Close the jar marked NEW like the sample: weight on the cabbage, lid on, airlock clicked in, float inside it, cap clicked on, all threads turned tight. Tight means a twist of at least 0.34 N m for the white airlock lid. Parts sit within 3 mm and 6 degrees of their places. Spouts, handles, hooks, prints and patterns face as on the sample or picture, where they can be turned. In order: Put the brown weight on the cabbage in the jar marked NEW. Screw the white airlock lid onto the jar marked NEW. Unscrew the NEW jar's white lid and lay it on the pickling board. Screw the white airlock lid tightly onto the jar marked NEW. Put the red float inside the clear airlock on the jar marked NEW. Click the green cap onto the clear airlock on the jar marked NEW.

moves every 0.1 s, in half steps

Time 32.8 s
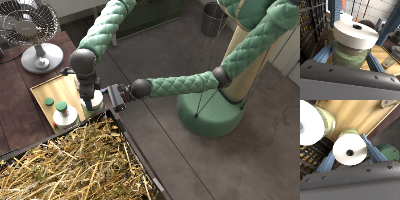C556 R459709395500600500500500600087e501658515 L457721394407518469468500595091e617748465

R502494502500498500508
hold
hold
R501492504 L504494503498498500500
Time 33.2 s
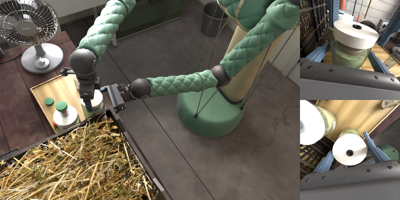C556 R459709395500600500499500600095e501658515 L457721394407518467466500594110e617748468

R501476504 L519492507e504504501
R499456508499500504460 L538488517e522510504
R490442525498496514460 L561486525e541516509
R478434545498490526490 L576478531498502502500e551516521
